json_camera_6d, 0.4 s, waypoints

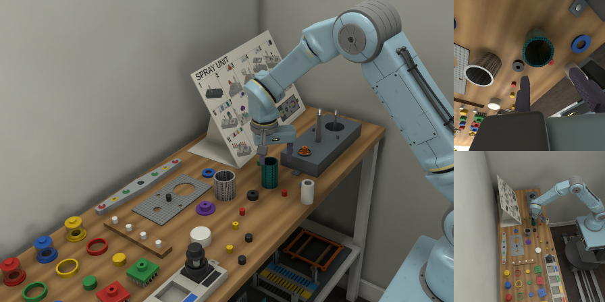R 97 21 1284, 4 84 53, 99 -9 7, 59. Base. Camera 807, -4 -85 -53
{"arm": {"position": [0.097, 0.021, 1.284], "rotation": [-0.106, -0.528, 0.843, 0.993, -0.092, 0.067], "gripper": 0.059}, "base": [0.000, 0.000, 0.000]}

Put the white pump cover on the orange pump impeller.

{"arm": {"position": [-0.006, 0.089, 1.205], "rotation": [0.001, -0.535, 0.845, 0.999, -0.031, -0.020], "gripper": 0.059}, "base": [0.000, 0.000, 0.000]}
